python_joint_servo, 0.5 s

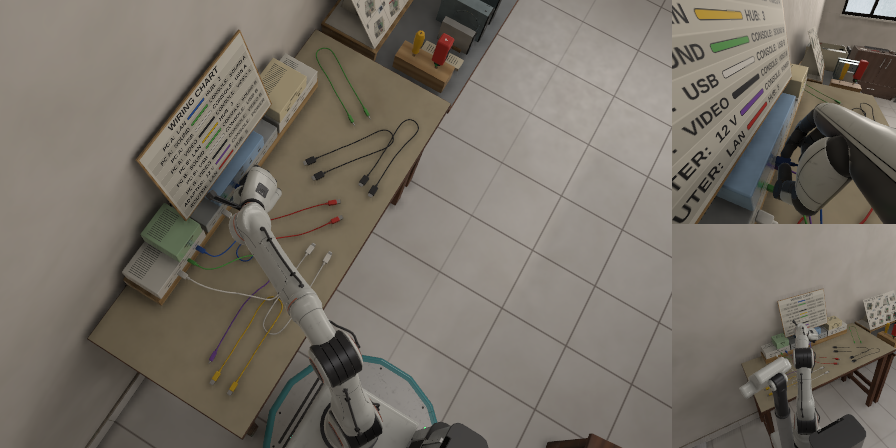R joints 27 16 94 -49 41 86, 673 -378 120, 46 0 -89, 1 -100 0, 0, tips 21 52 154, 26 81 157, 9 64 89, -14 61 80, -31 59 73. Torso joints 375. Base. Camera 135 172 1973, 13 -31 -94, -85 -52 6
arm.servo_j([0.477, 0.277, 1.641, -0.855, 0.720, 1.494])
arm.gripper.move(0.000)
arm.move_thumb(0.021, 0.052, 0.154)
arm.move_index(0.026, 0.081, 0.157)
arm.move_middle(0.009, 0.064, 0.089)
arm.move_ring(-0.014, 0.061, 0.080)
arm.move_little(-0.031, 0.059, 0.073)
torso.move(0.375)
base.move(0.000, 0.000, 0.000)

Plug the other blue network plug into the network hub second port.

arm.servo_j([0.446, 0.312, 1.592, -0.921, 0.800, 1.574])
arm.move_thumb(0.029, 0.080, 0.138)
arm.move_index(0.032, 0.052, 0.138)
arm.move_ring(-0.015, 0.061, 0.080)
arm.move_little(-0.030, 0.059, 0.073)
